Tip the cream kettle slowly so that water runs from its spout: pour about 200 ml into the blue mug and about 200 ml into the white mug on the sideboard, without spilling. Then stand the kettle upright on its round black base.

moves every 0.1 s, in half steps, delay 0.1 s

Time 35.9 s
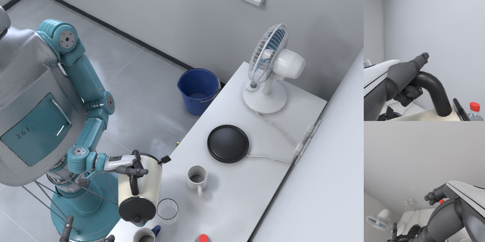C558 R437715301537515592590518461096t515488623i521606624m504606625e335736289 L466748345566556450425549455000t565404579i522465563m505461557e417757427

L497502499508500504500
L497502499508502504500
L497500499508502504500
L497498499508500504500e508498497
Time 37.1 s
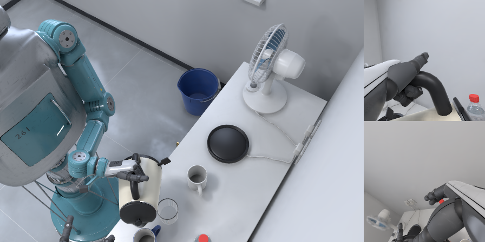C558 R437715301537515592590518461096t515488623i521606624m504606625e335736289 L466751343565561455424552460000t565404579i522465563m505461557e418756425

L497496497508500504500
L497496499510500503500
L497494499
L497492499508500504500
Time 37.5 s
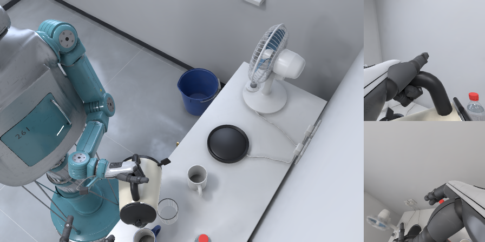C558 R437715301537515592590518461096t515488623i521606624m504606625e335736289 L466752342566562456424553461000t565404579i522465563m505461557e418756424

L497494497508500504500
L497494499508500504500
L496494500510500505500
L496494500
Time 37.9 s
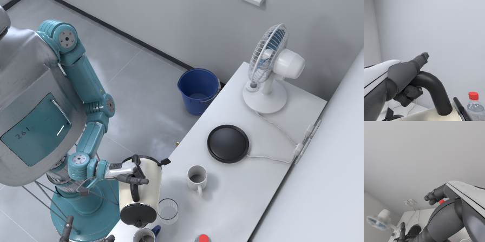C558 R437715301537515592590518461096t515488623i521606624m504606625e335736289 L466752342566562457425554462000t565404579i522465563m505461557e418756423

L497494499508500504500
L497494499508500504500
L497494499510500503500
L497494499
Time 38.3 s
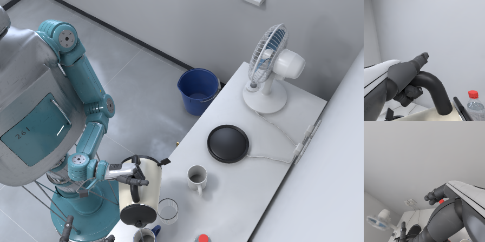C558 R437715301537515592590518461096t515488623i521606624m504606625e335736289 L466752341565564459424554464000t565404579i522465563m505461557e418756423

L497494497508500504500
L497492497510500503500
hold
L497492499508500504500
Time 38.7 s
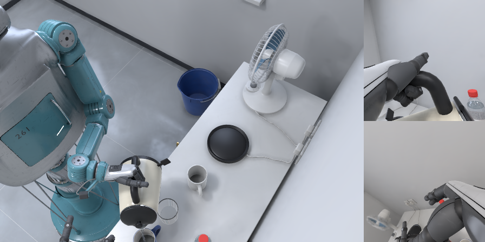C558 R437715301537515592590518461096t515488623i521606624m504606625e335736289 L466753341565565461424556465000t565404579i522465563m505461557e418755422

L497492499508500505500
L497492497510500505500
Le508496493
L497494497508500504500e515494494
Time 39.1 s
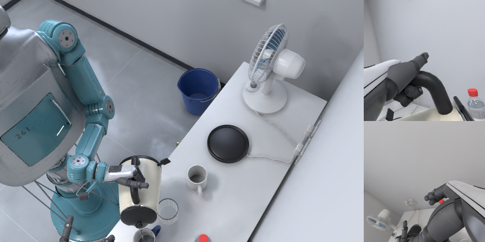C558 R437715301537515592590518461096t515488623i521606624m504606625e335736289 L466752340565566462424556467000t565404579i522465563m505461557e418755420

L497494499508498504500e518492496
L498492501508498504500
hold
L496494501
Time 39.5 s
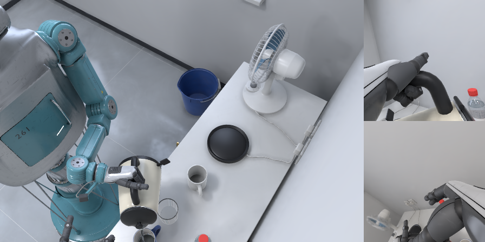C558 R437715301537515592590518461096t515488623i521606624m504606625e335736289 L466752340565566464424557467000t565404579i522465563m505462557e421754420

hold
hold
hold
hold
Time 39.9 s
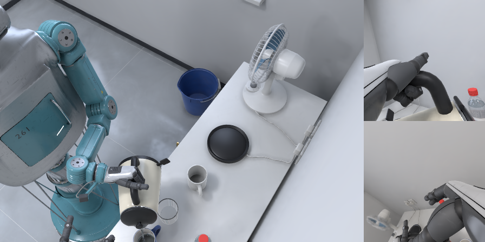C558 R437715301537515592590518461096t515488623i521606624m504606625e335736289 L466752340565567464424557467000t565404579i522465563m505462557e421754420

hold
hold
hold
hold
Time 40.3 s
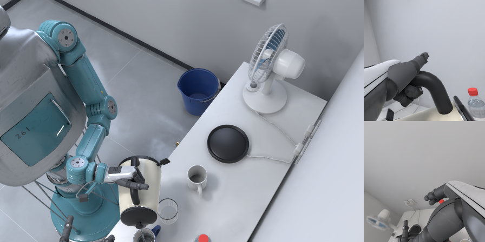C558 R437715301537515592590518461096t515488623i521606624m504606625e335736289 L466752340565567464424557467000t565404579i522465563m505462557e421754420

hold
hold
hold
hold
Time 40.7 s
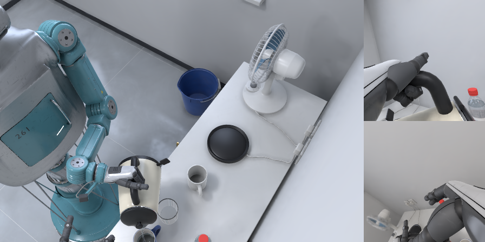C558 R437715301537515592590518461096t515488623i521606624m504606625e335736289 L466752340565567464424557467000t565404579i522465563m505462557e421754420

L497494499507502502500
L499492496
L498492494510502503500
L498492494510504503500e509496497
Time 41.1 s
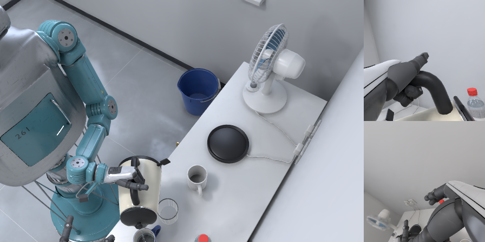C558 R437715301537515592590518461096t515488623i521606624m504606625e335736289 L466752339565567464424557469000t565404579i522465563m505462557e421754419

L498492494510504503500e510496498
Le508496497
L497492497508500504500
L497492497508500504500
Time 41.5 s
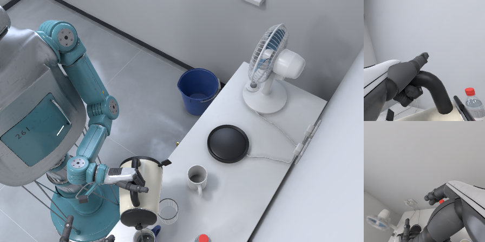C558 R437715301537515592590518461096t515488623i521606624m504606625e335736289 L467752338565567464424558472000t565404579i522465563m505462557e422753419

L497492499
hold
hold
hold
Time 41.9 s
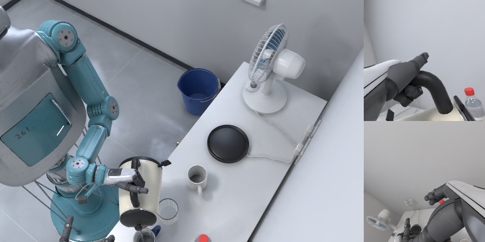C558 R437715301537515592590518461096t515488623i521606624m504606625e335736289 L467752337565568465424558472000t565404579i522465563m505462557e422753418

hold
hold
hold
hold
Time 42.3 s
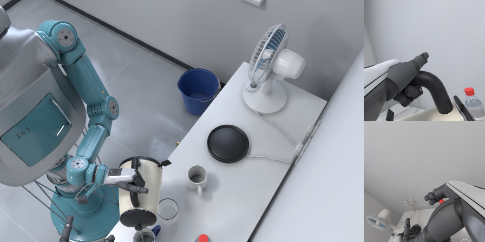C558 R437715301537515592590518461096t515488623i521606624m504606625e335736289 L467752337565568465424558472000t565404579i522465563m505462557e422753418

hold
hold
hold
hold
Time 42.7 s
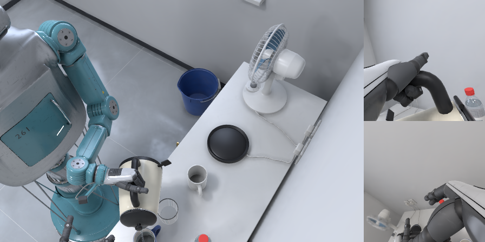C558 R437715301537515592590518461096t515488623i521606624m504606625e335736289 L467752337565568465424558472000t565404579i522465563m505462557e422753418

L497494503505500502500
L496492512496500501500
L496490523488500502500
L496486529484500502500
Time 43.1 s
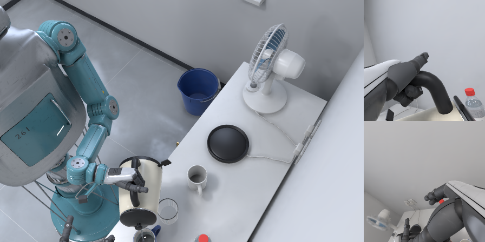C558 R437715301537515592590518461096t515488623i521606624m504606625e335736289 L466751338565567463424558471000t565404579i522465563m505462557e422753420

L498480529481500501500
L497472527479500501500
L498462529479500501500
L505456532484500502500
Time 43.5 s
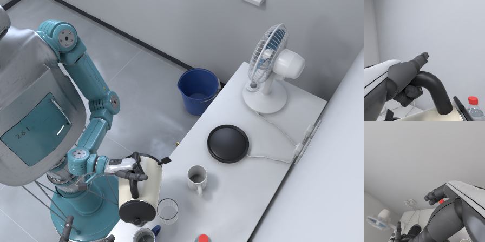C558 R437715301537515592590518461096t515488623i521606624m504606625e335736289 L466748344565559452424553462000t565404579i522465563m505462556e422755427

L518458538488502502500
L534472547494504502500e532498552
L546490555501506502500e541494570
L556498560503508503500e538488580
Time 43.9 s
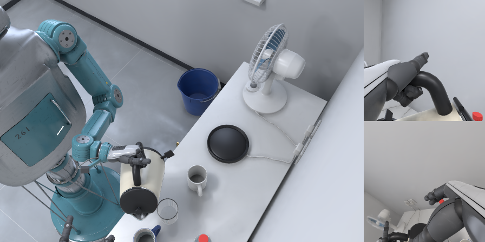C558 R437715301537515592590518461096t515488623i521606624m504606625e335736289 L470741351564552444424548457000t565404579i522465563m505462556e426756435

L557502562503508503500e533484584
L557504562503506501500e533478584
L556506560503506503500e531476583
L556506560503506503500e528470581
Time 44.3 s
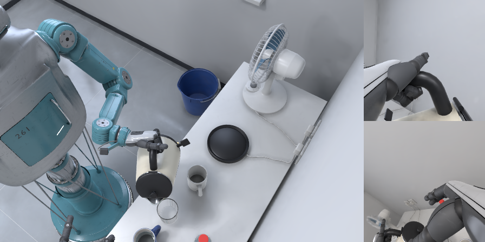C558 R437715301537515592590518461096t515488623i521606624m504606625e335735289 L483742364561552440421548461000t565404579i522465563m505462556e433752453

L555508563503506503500e526462582
L555510563503508503500e525456580
L557510562505508502500e521452575
L556512560505506502500e519450568
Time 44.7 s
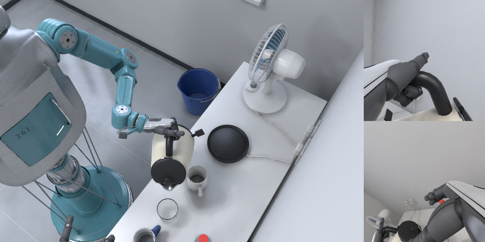C558 R437715301537515592590518461096t515488623i521606624m504606625e335736289 L495745376557552436419547466000t565404579i522465563m505462556e438745470

L556514560503506501500e517450562
L555518561503506503500e513450557
L555518561505506502500e510450550
L555518561505506502500e509452541
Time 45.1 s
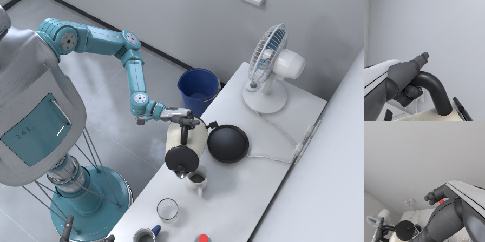C558 R437715301537515592590518461096t515488623i521606624m504606625e335736289 L507750389554552433417547470000t565404579i522465563m505462556e440735483

L552520560505508502500e508460533
L549520552504506500500e507470525
L539520543507504502500e507478512
L523520521513502500500e509488501
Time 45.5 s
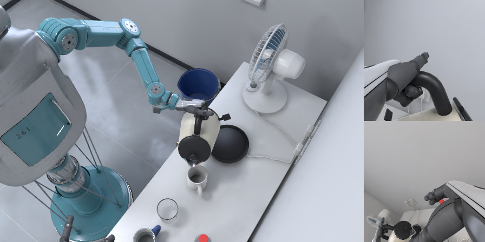C558 R437715301537515592590518461096t515488623i521606624m504606625e335736289 L519755400550552431416548475000t565404579i522465563m505462556e441729490

L507518502518502497500e512494493
L498516488521502499500e515498488
L494510485523500498500e514498486
L493508488521498499500e513498489
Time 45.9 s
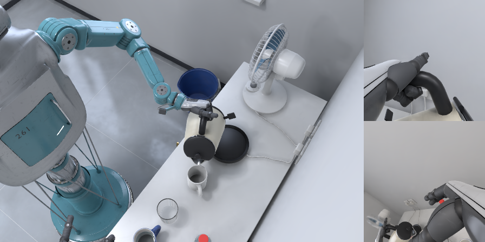C558 R437715301537515592590518461096t515488623i521606624m504606625e335736289 L522760402550557435416551481000t565404579i522465563m505462556e442729489

L495504491516500498500e512496491
L497498497511500500500e511494496
Le509492501
Le507490502
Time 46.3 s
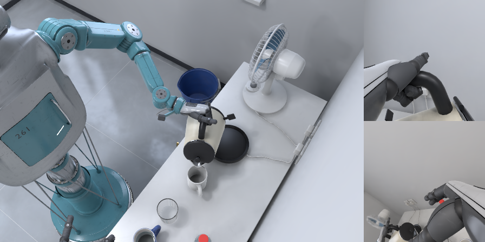C558 R437715301537515592590518461096t515488623i521606624m504606625e335736289 L522763400551561440417554485000t565404579i522465563m505462556e442730487

Le507490502
Le507490502
Le507492502
L498494501506500500500e507492502
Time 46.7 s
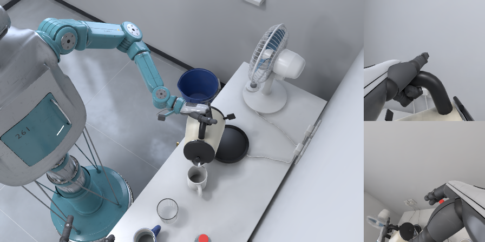C558 R437715301537515592590518461096t515488623i521606624m504606625e335736289 L522763400551561440417554485000t565404579i522465563m505462556e442730487

Le509492501
Le507490502
L497494503e507490502
L497494503e507490502
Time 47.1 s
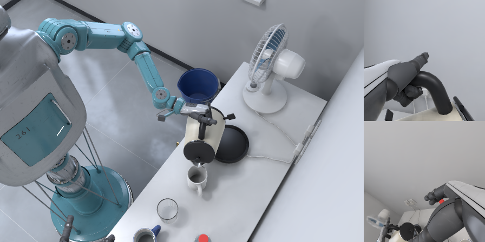C558 R437715301537515592590518461096t515488623i521606624m504606625e335736289 L522763400552561440418555485000t565404579i522465563m505462556e443730486

Le507492502
Le507490502
Le507490502
Le507490502
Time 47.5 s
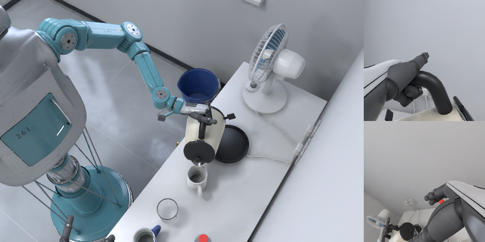C558 R437715301537515592590518461096t515488623i521606624m504606625e335736289 L522763400552561440418555485000t565404579i522465563m505462556e442730487

Le507492502
Le507492502
Le507492502
Le507490502
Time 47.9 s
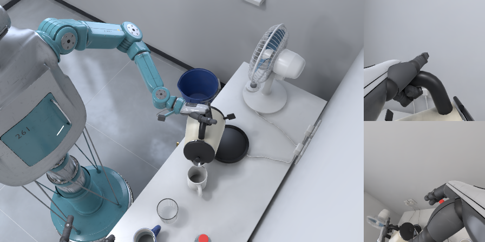C558 R437715301537515592590518461096t515488623i521606624m504606625e335736289 L522763400552561440418555485000t565404579i522465563m505462556e442730487

Le507490502
Le507490502
Le507492502
Le507492502
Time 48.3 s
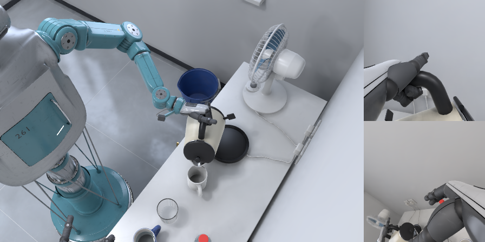C558 R437715301537515592590518461096t515488623i521606624m504606625e335735289 L522763400552561440418555485000t565404579i522465563m505462556e442730487

Le507492502
Le507490502
Le507490502
Le509490501
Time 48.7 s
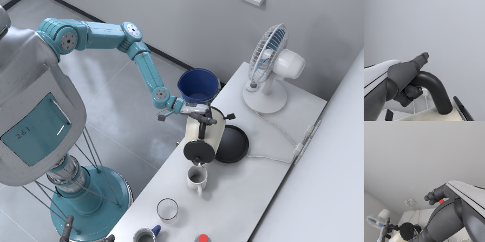C558 R437715301537515592590518461096t515488623i521606624m504606625e335736289 L522763400552561440418555485000t565404579i522465563m505462556e442730487

Le509492501
Le507492502
Le507490502
Le507490502
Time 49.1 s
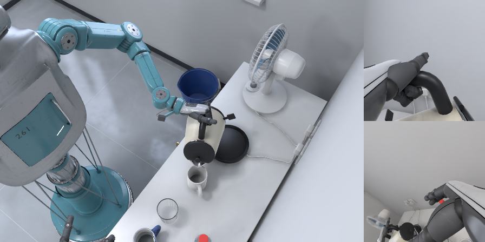C558 R437715301537515592590518461096t515488623i521606624m504606625e335736289 L522763400552561440418555485000t565404579i522465563m505462556e443730487

Le507492502
Le507492502
Le507490502
Le507490502
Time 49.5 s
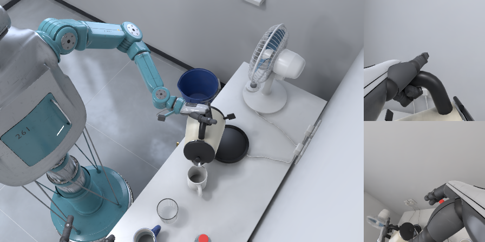C558 R437715301537515592590518461096t515488623i521606624m504606625e335736289 L522763400552561440418555485000t565404579i522465563m505462556e442730487

Le507492502
Le507492502
Le507490502
Le507490502
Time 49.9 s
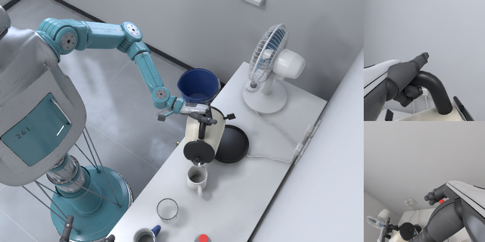C558 R437715301537515592590518461096t515488623i521606624m504606625e335736289 L522763400552561440418555485000t565404579i522465563m505462556e442730487

Le507492502
Le507492502
Le507490502
Le509490501
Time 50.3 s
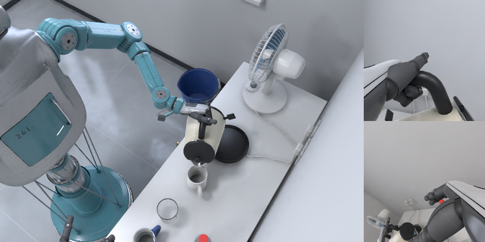C558 R437715301537515592590518461096t515488623i521606624m504606625e335736289 L522763400552561440418555485000t565404579i522465563m505462556e442730487

Le509490501
Le507492502
Le507492502
Le507492502
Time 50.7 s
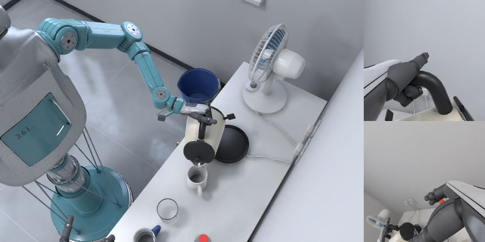C558 R437715301537515592590518461096t515488623i521606624m504606625e335736289 L522763400552561440418555485000t565404579i522465563m505462556e443730487

Le507490502
Le507490502
Le507490502
Le507492502
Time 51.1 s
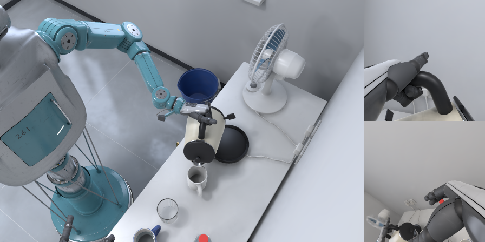C558 R437715301537515592590518461096t515488623i521606624m504606625e335736289 L522763400552561440418555485000t565404579i522465563m505462556e443730487

Le507492502
Le507492502
Le507490502
Le507490502
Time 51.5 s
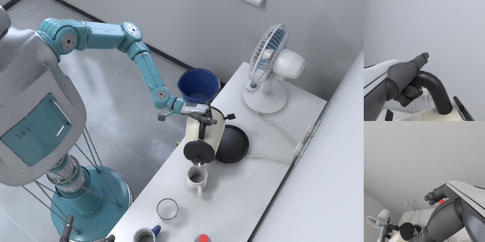C558 R437715301537515592590518461096t515488623i521606624m504606625e335736289 L522763400552561440418555485000t565404579i522465563m505462556e442730487

Le507490502
Le507492502
Le507492502
Le507490502
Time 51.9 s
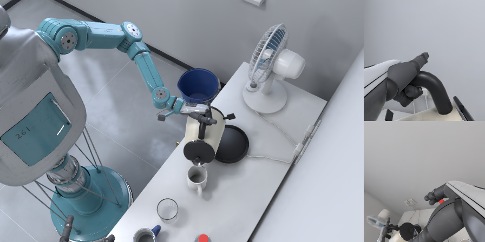C558 R437715301537515592590518461096t515488623i521606624m504606625e335736289 L522763400552561440418555485000t565404579i522465563m505462556e442730487

Le507490502
Le507492502
Le507492502
Le509490501
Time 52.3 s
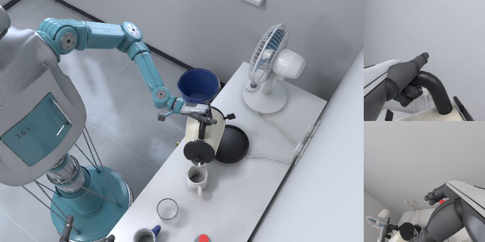C558 R437715301537515592590518461096t515488623i521606624m504606625e335736289 L522763400552561440418555485000t565404579i522465563m505462556e442730487

Le509490501
Le507490502
Le507492502
Le507492502
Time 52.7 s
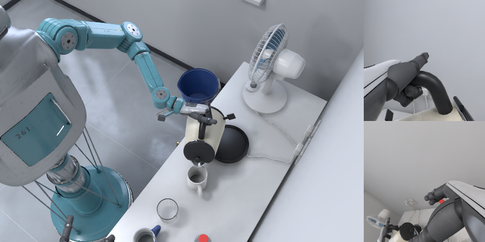C558 R437715301537515592590518461096t515488623i521606624m504606625e335736289 L522763400552561440418555485000t565404579i522465563m505462556e443730487

Le507492502
Le507490502
Le507490502
Le507490502
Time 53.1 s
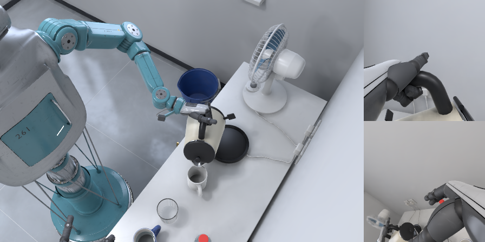C558 R437715301537515592590518461096t515488623i521606624m504606625e335736289 L522763400552561440418555485000t565404579i522465563m505462556e443730487

Le507492502
Le507492502
Le507490502
Le507490502
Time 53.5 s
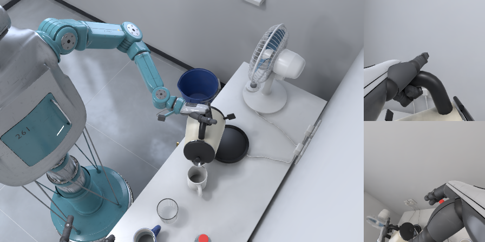C558 R437715301537515592590518461096t515488623i521606624m504606625e335736289 L522763400552561440418555485000t565404579i522465563m505462556e442730487

Le507490502
Le507492502
Le507492502
Le507492502
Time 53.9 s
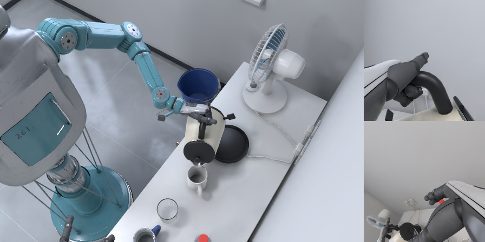C558 R437715301537515592590518461096t515488623i521606624m504606625e335736289 L522763400552561440418555485000t565404579i522465563m505462556e442730487

Le509490501
Le509490501
Le507490502
Le507492502
